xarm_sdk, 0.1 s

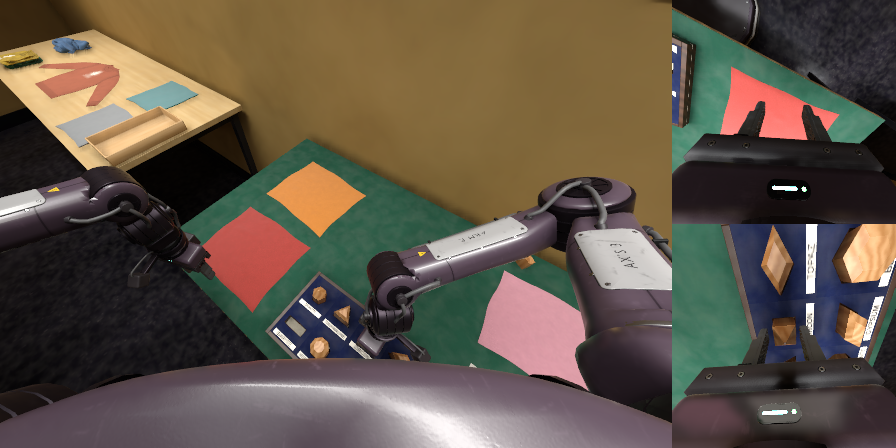R 240 -93 865, -1 0 -100, -78 62 0, 44. L 380 350 942, 0 0 -100, 30 95 0, 53. Base. Head 0 54. Camera 128 2 1506, 58 0 -82, 0 -100 0
right.set_servo_cartesian([240.5, -93.3, 864.9, 179.7, -0.3, -128.6])
right.set_gripper_position(340)
left.set_servo_cartesian([379.6, 349.6, 942.4, 180.0, -0.3, 162.7])
left.set_gripper_position(406)
base.move(0.0, 0.0, 0.0)
head.move(0.1, 54.5)

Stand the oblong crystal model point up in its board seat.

right.set_servo_cartesian([248.1, -103.0, 897.6, 179.7, -0.4, -128.6])
left.set_servo_cartesian([379.5, 349.5, 942.5, 180.0, -0.3, 162.7])
base.move(0.1, 0.2, 0.0)
head.move(-0.1, 54.5)
